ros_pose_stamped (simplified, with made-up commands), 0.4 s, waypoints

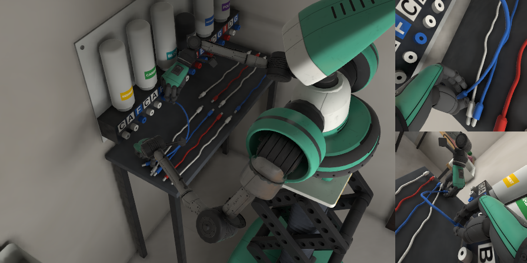R 569 -25 135, 13 21 -97, -5 98 21, 6, tips 15 35 125, 24 55 126, 6 57 126, -10 43 56, -22 42 51. L 524 187 15, 6 7 -100, -79 61 -1, 17, tips 15 -30 124, 24 -63 125, 6 -63 125, -10 -40 66, -22 -39 60. Base. Camera -209 905 1241, 40 -55 -73, -83 -56 -3
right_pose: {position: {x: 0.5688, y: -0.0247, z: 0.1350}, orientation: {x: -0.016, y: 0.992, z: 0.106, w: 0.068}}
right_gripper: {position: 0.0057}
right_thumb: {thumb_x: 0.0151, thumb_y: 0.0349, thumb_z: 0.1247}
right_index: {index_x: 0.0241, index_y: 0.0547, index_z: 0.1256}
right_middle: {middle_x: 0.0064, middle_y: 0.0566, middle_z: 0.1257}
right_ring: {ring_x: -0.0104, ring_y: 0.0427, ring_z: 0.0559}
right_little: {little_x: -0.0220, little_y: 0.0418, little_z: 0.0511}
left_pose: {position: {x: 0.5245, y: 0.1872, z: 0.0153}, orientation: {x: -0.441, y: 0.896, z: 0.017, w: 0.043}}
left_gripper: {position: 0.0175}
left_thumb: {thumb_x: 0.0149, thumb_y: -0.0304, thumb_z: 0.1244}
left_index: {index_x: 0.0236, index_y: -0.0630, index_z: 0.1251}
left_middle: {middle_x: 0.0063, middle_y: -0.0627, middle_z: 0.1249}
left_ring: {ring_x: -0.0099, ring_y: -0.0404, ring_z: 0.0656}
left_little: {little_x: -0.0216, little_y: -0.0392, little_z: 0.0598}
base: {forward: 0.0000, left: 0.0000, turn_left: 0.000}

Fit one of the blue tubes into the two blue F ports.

right_pose: {position: {x: 0.5694, y: -0.0248, z: 0.1348}, orientation: {x: -0.016, y: 0.992, z: 0.106, w: 0.067}}
right_gripper: {position: 0.0000}
right_thumb: {thumb_x: 0.0169, thumb_y: 0.0578, thumb_z: 0.1160}
right_index: {index_x: 0.0213, index_y: 0.0434, index_z: 0.1210}
right_middle: {middle_x: 0.0051, middle_y: 0.0452, middle_z: 0.1205}
right_ring: {ring_x: -0.0106, ring_y: 0.0429, ring_z: 0.0555}
right_little: {little_x: -0.0216, little_y: 0.0419, little_z: 0.0513}
left_pose: {position: {x: 0.5245, y: 0.1874, z: 0.0139}, orientation: {x: -0.442, y: 0.896, z: 0.016, w: 0.042}}
left_gripper: {position: 0.0104}
left_thumb: {thumb_x: 0.0150, thumb_y: -0.0317, thumb_z: 0.1241}
left_index: {index_x: 0.0237, index_y: -0.0559, index_z: 0.1254}
left_middle: {middle_x: 0.0063, middle_y: -0.0613, middle_z: 0.1252}
left_ring: {ring_x: -0.0099, ring_y: -0.0404, ring_z: 0.0654}
left_little: {little_x: -0.0214, little_y: -0.0392, little_z: 0.0599}
base: {forward: 0.0001, left: 0.0000, turn_left: 0.000}
